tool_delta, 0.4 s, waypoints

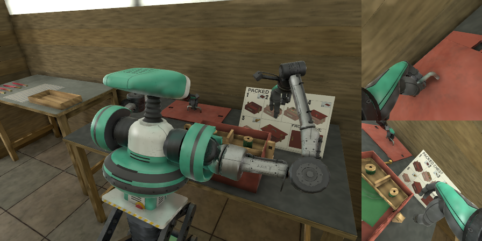R 357 404 805, 0 100 -1, 24 1 97, 52, tips 15 13 124, 24 80 125, 6 81 125, -10 41 66, -21 39 59. L 62 664 1428, 8 99 15, -55 17 -82, 0, tips 15 -45 123, 18 -54 125, 4 -51 123, -13 -50 122, -29 -57 110. Base. Camera 1499, -3 47 88, 100 6 0

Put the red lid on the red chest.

R500500500500500500501t500500500i500500500m500500500r500500500l500500500 L499500497500500499501t507463476i501523488m501508496r501506497l502506498 B500500500
